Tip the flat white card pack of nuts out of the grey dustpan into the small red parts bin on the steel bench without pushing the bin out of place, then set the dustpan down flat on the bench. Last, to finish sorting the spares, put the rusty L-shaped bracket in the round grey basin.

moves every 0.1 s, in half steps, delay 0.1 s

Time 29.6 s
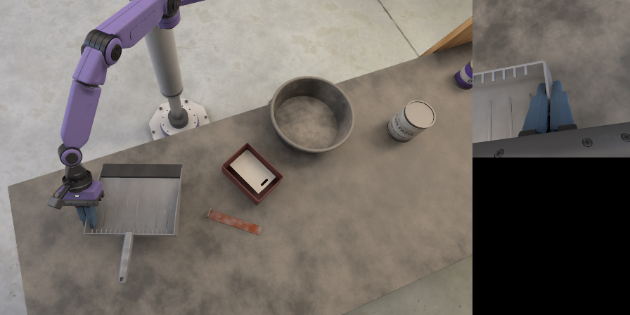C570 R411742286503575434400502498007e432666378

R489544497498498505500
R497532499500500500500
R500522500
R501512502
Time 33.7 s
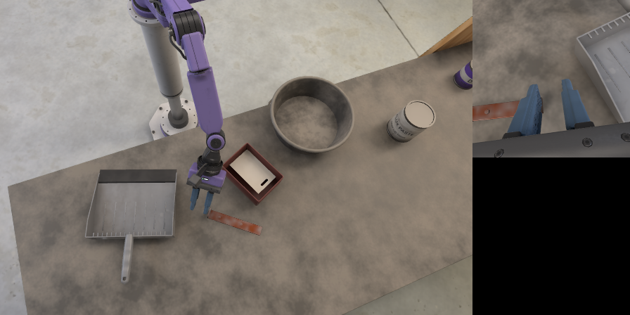C570 R493736299480573435404499529029e486651384

R530504502504504498500
R509500500
hold
R500500500
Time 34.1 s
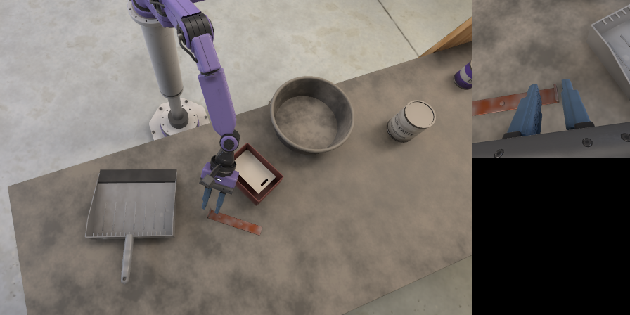C570 R497737299480574436405500530029e488653385

R500504500
R498522496
R495540491
R495546487
R495544487
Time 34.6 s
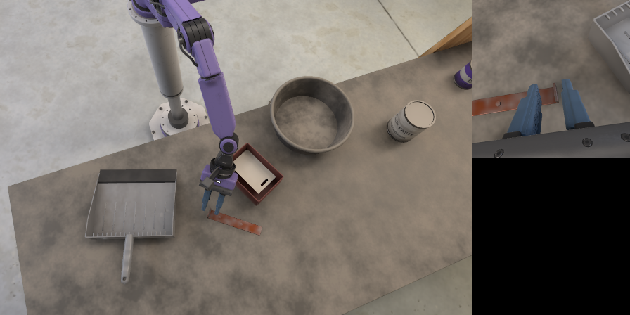C570 R497743298479574436405500530029e488659382

R497536490
R499526494
R500514496
hold
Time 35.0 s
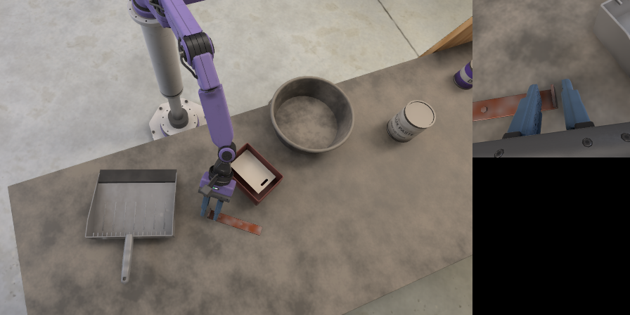C570 R496750296480574436405500530029e488664380

hold
R501500502500500500471
hold
hold
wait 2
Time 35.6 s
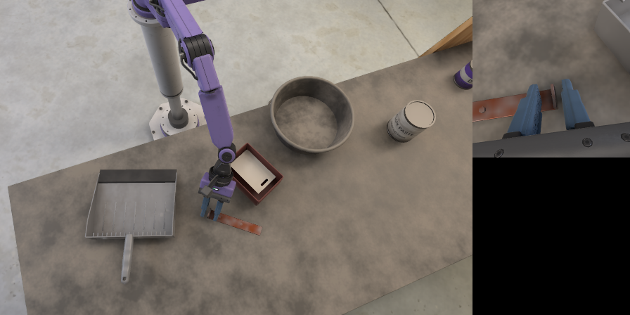C570 R496750296480574436405500530020e488664380

hold
hold
hold
R500488500
R500474500
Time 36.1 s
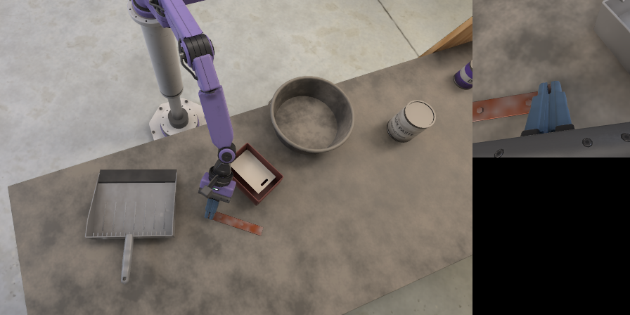C570 R496749296479574436405500530003e488663380

R502458499
R504446503
R509434509
R514428513
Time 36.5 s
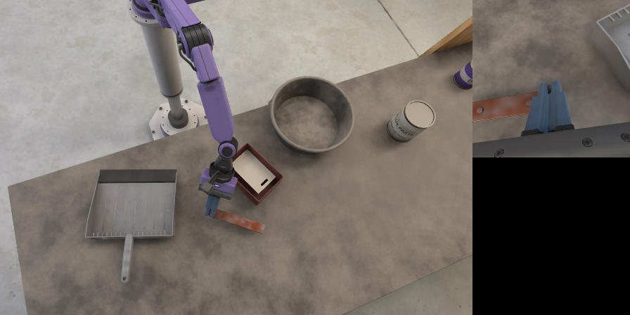C570 R497738297480574436405500530003e487655383

R514438513
R509454509
R505476504
hold
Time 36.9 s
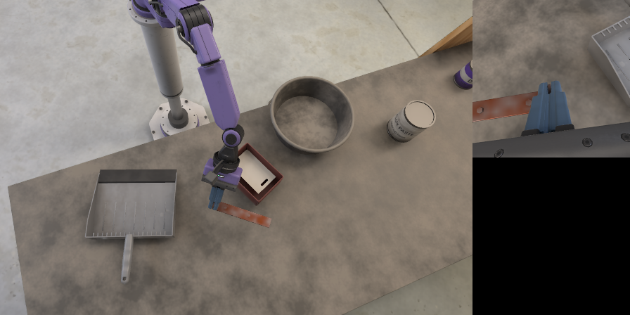C570 R499728299479574436405499530003e487648387

hold
R516490518
R533480541501500497500
R550476562504500498500
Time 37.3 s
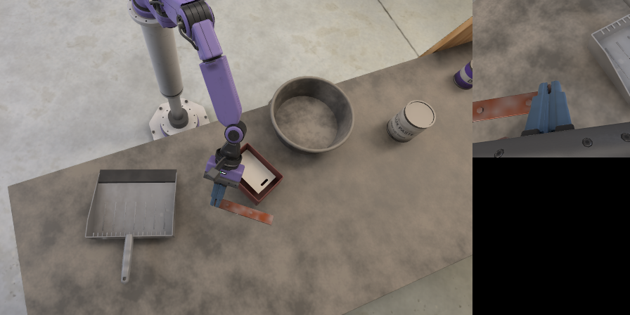C570 R503726304480575436405500530003e489645390

R557474574505502497500
R566474583
R564476584504500498500
R565480586506500499500
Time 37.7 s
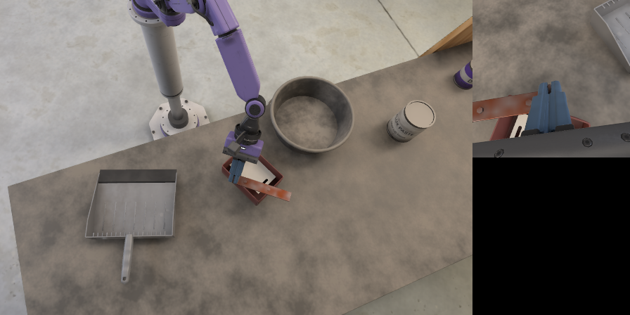C570 R517720321481577439405500530003e496638402

R565484586506502499500
R567486585505502497500
R568488586e536486556
R565494586504500498500e538492555
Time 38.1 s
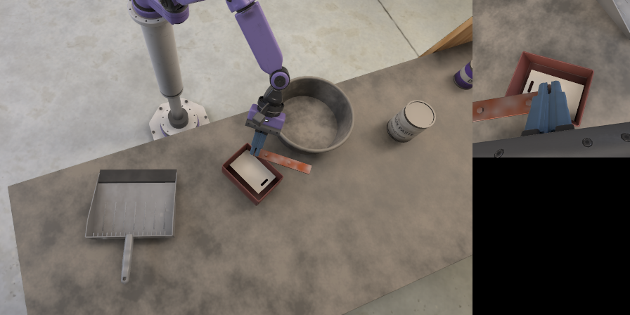C570 R531717341481579442405500531003e503634414

R567498585505500497500
R565504586505502497500
R567512585504500498500
R566524583504500498500
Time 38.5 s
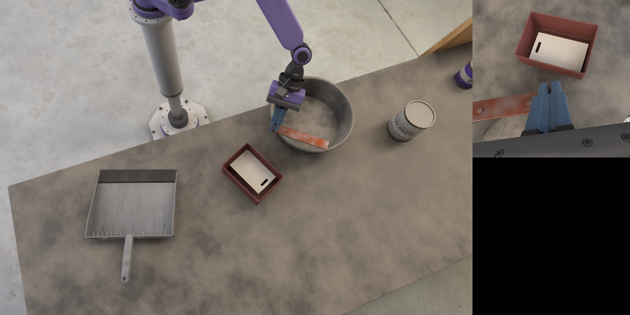C570 R546718360482581445405500532003e512633424

R562536580504502498500
R555554571504500498500
R543572556504500498500
R527584534
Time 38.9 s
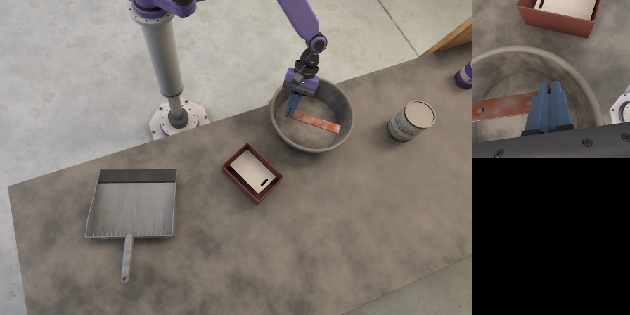C570 R558730375482583447405500532003e522640430

R513586516
R503570505
R501550502
R499534498
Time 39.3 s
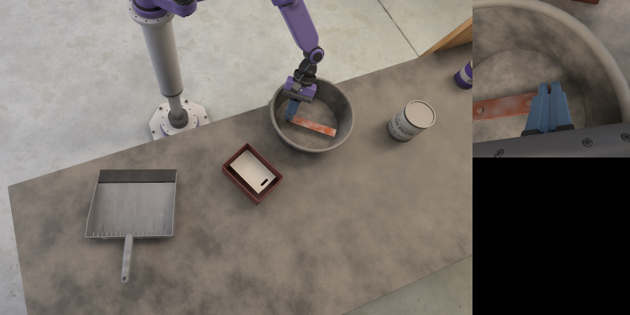C570 R560746378482583447405500532003e529649428

R502524499
R502510499
R500502500
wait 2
R500502500503500501517
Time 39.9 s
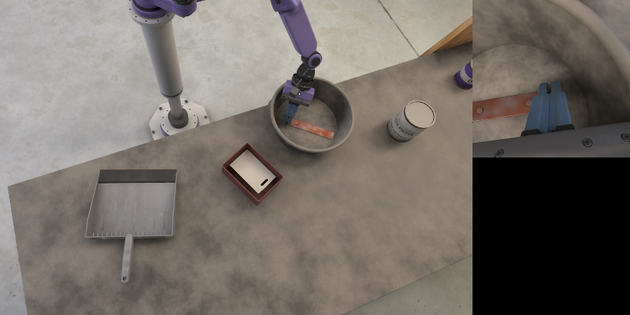C570 R560749377482583447405500533003e530651428

hold
hold
hold
hold
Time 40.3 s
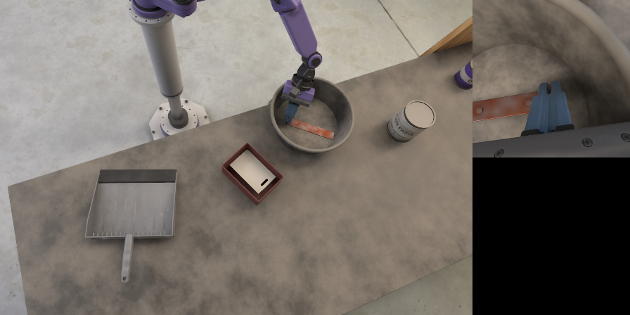C570 R560749378482583448405500532020e530651428

hold
R497490499
R498470501
R502444504
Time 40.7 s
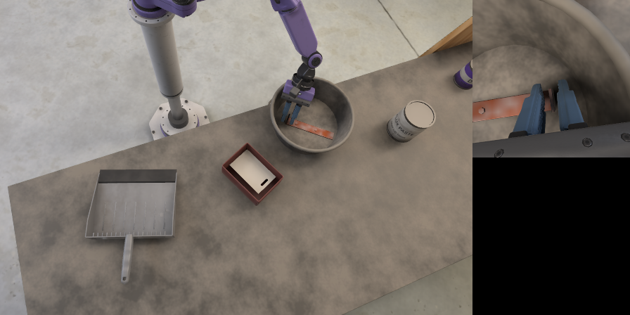C570 R560746378482584448405499533020e529649428

R505422509
R507410521
R513408538
R517412550
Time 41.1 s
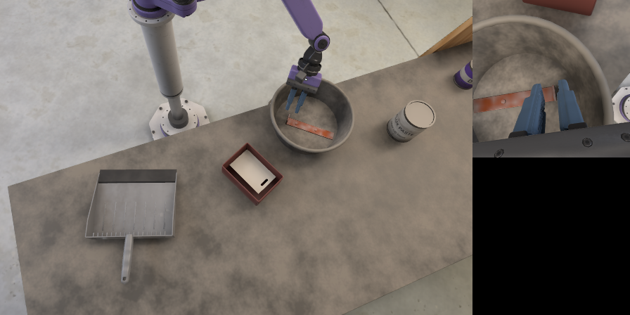C570 R561727382482584448405500533020e523638434

R520416555
R517428550
R512444536
R508466520
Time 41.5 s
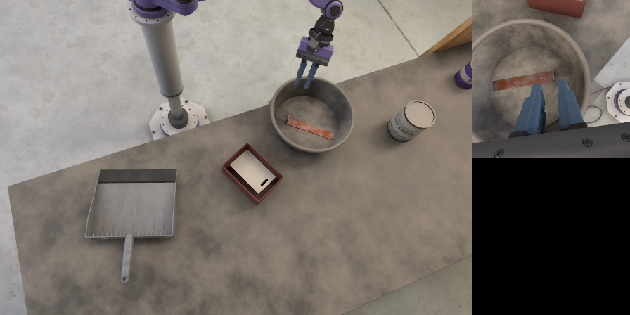C570 R565711393482584448405499532020e519632442

R502486508
hold
hold
hold
R502500499500500500540
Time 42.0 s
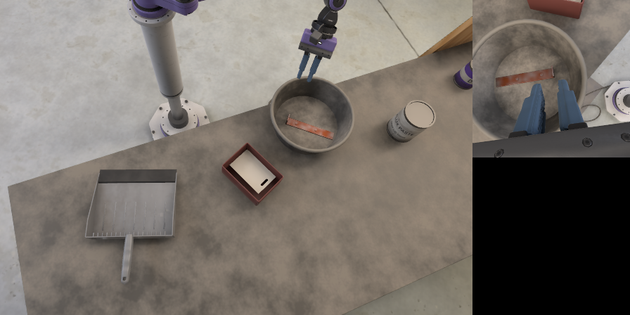C570 R565709394482584448405499532020e519631443

R502500499500500500540
R500500500500500500540
R500500500500500500540
R500500500499500498540
hold
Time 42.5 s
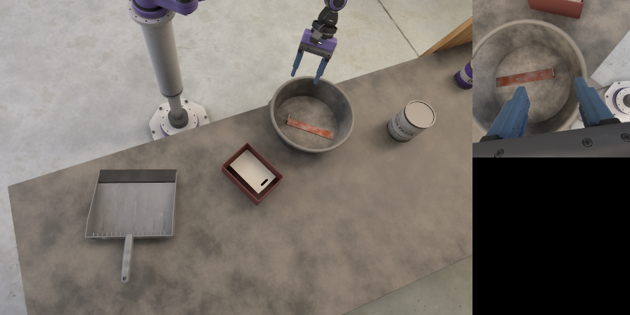C570 R565709394482584448405499532077e519631443

hold
hold
hold
hold
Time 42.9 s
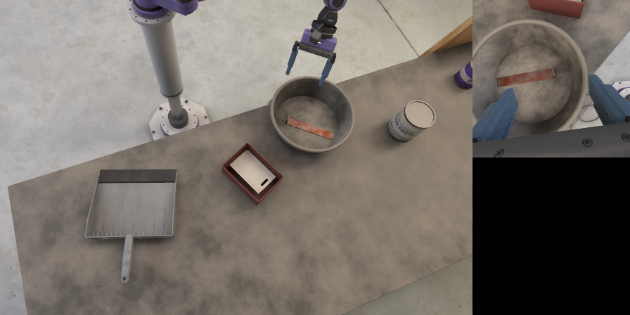C570 R565709394482583448405500532093e518631443

hold
hold
hold
hold
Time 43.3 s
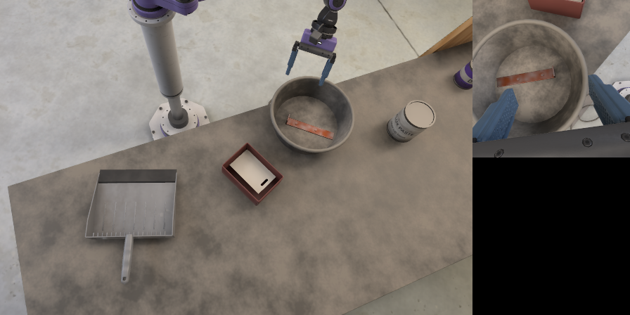C570 R565709394482583448405500532093e518631443

done
